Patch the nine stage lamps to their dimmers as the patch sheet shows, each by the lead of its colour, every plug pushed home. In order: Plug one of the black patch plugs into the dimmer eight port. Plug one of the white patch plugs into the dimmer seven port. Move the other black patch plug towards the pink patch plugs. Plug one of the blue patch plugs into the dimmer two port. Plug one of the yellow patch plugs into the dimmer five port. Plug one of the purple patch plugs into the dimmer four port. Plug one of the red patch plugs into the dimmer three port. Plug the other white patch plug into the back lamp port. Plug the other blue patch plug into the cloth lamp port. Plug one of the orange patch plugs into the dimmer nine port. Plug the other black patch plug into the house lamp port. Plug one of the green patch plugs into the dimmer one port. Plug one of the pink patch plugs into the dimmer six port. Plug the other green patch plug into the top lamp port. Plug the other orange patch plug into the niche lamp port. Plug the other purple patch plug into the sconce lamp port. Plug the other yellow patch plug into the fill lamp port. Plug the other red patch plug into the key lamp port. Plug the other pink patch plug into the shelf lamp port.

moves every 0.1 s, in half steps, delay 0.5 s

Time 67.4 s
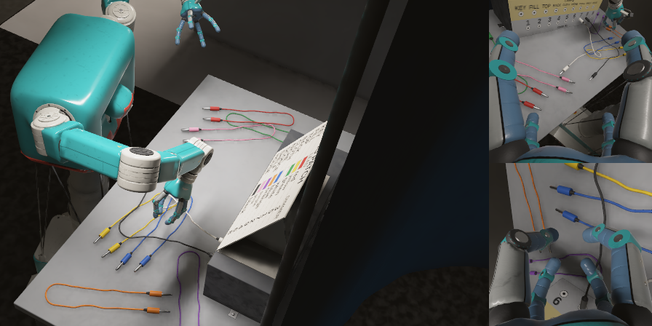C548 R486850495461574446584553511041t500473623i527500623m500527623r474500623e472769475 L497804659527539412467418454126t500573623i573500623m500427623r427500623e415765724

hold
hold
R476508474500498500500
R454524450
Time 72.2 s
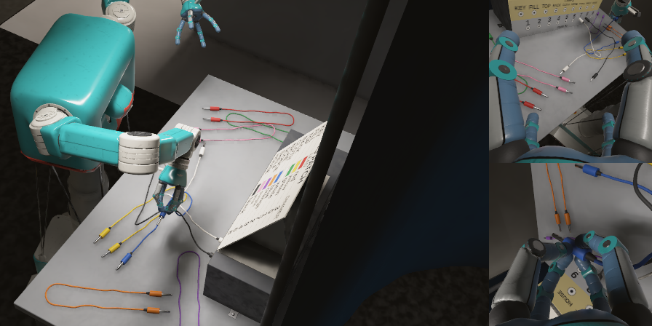C548 R489834502488570430578550537009t500494619i516500623m500516623r495500618e472757484 L497804659527539412467418454126t500573623i573500623m500427623r427500623e415765724

R548500575500456500500
R550502576500458500500
R551508574500458500500
R551512572501456498500
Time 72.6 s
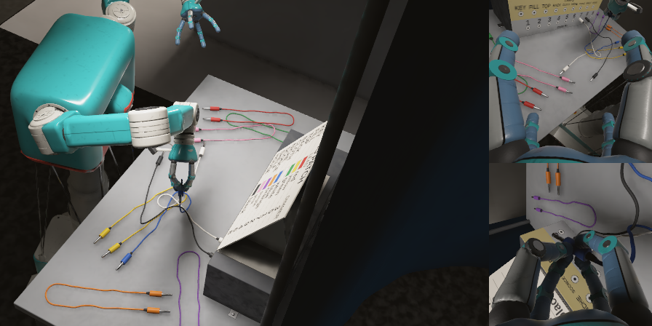C548 R499831517508569428565551557009t500494619i516500623m500516623r495500618e476752500 L497804659527539412467418454126t500573623i573500623m500427623r427500623e415765724

R552518571499456497500e510516543
R552522571499458497500e513528536
R554526567501460498500
R557532564501460498500
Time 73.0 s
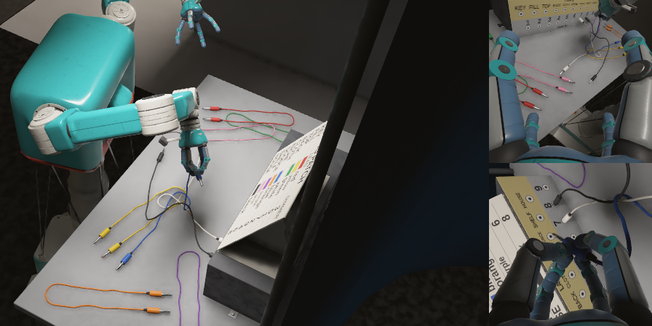C548 R512832535533569436540552576009t500494619i516500623m500516623r495500618e479755511 L497804659527539412467418454126t500573623i573500623m500427623r427500623e415765724

R559538560501460498500
R560546559500462500500
R560554552500470500500
R562562542501478498500
